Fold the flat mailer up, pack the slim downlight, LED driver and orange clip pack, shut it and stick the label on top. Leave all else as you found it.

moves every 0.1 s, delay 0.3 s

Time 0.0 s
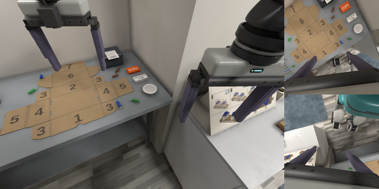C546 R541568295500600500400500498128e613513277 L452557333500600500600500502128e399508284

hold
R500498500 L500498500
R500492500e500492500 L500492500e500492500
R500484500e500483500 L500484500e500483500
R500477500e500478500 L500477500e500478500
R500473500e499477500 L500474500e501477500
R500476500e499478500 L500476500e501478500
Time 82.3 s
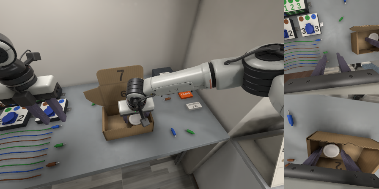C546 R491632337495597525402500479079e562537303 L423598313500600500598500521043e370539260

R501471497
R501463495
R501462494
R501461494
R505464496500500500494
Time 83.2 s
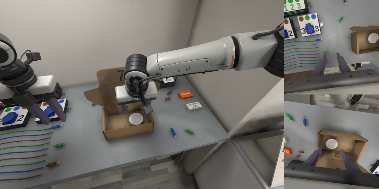C546 R493610334494597526402500479079e567524302 L423598313500600500598500521043e371539260

R555500513499504500500
R549500513499509500494
R540500512498518500500
R532500511497526501495
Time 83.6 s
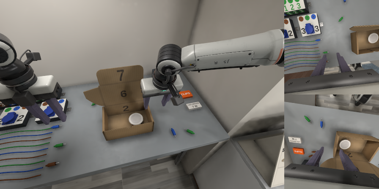C546 R516607339494597525402499479067e587521297 L423598313501600500598500521043e370539260

R528500510497530501500
R527500510497531501500
R526500510497531501500e499497500
R525500510497531501500
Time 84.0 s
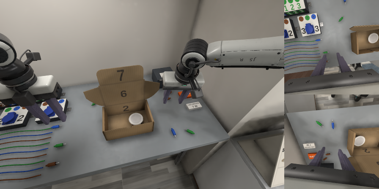C546 R534607345499597523400498504056e597522292 L423598313500600500598500521043e370539260

R525500510498531501500
R526500510498531502500
R527500510497531502500
R526500510497531502500
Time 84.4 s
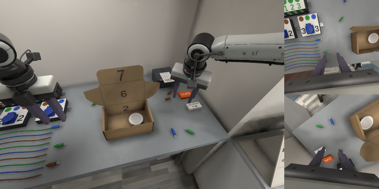C546 R546607349507598517413497550056e598522292 L423598313500600500598500521043e370539260

R525502510497531501500
R523506509497528501500
R519519507498521501500
R515533505499514500500
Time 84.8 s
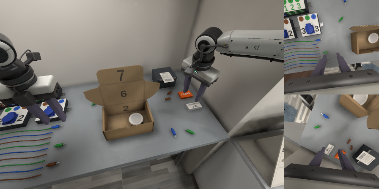C546 R557607353510599509446498584056e598524292 L423598313500600500598500521043e370539260

R510543503500507500500
R506544502
R503528501
R500510500
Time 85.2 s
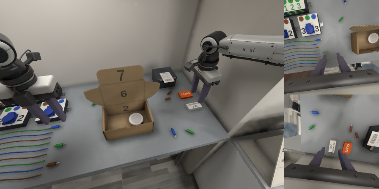C546 R566615356510599502477501597056e597529293 L423598313500600500598500521043e370539260

hold
hold
R502505501
R502512502
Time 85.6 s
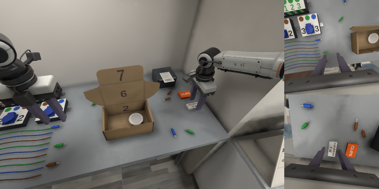C546 R567628357510599502479500598056e595535294 L423598313500600500598500521043e370539260

R502515502e495504502
R502514502e495503502
R501508501e498504501
R500503500
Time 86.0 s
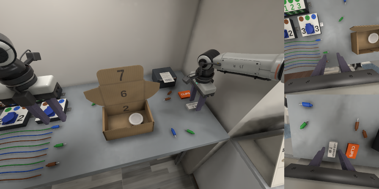C546 R568629357510599502479500598056e595537295 L423598313500600500598500521043e370539260

hold
R500499500500501500494
hold
R499500500500500500500
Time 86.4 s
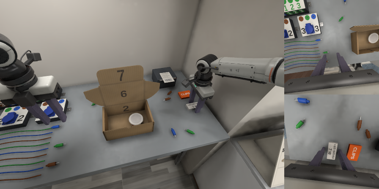C546 R568634357510599502478500598056e594538295 L423598313500600500598500521043e370539260

R500500500500500500494
R500500500
R500500500500500500494
hold
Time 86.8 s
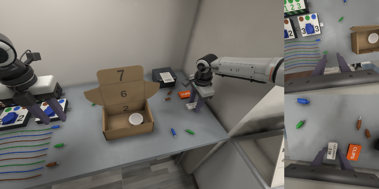C546 R568634358510599502479500598050e594538295 L423598313500600500598500521043e370539260

R500500500500500500494
hold
R500500500500500500494
hold
